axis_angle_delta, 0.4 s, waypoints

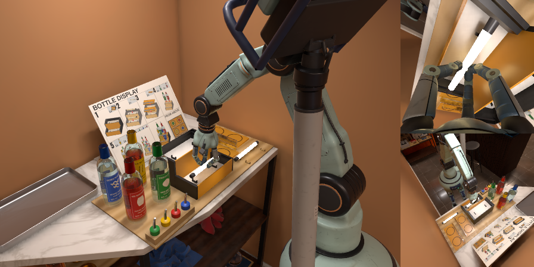R 445 63 84, 7 1 -100, 98 20 7, 6, tips 0 -18 146, 5 6 146, -4 6 146. Base. Camera -332 705 806, 67 -54 -51, -63 -78 -1

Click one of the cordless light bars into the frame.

position: 0.0 0.3 -0.2; rotation: 0.73 0.61 0.29 0.6; gripper: 4.0; thumb: 0.0 3.2 -2.1; index: -3.5 -2.4 -3.9; middle: 3.6 -2.4 -4.0
base: 0.0 0.0 0.0
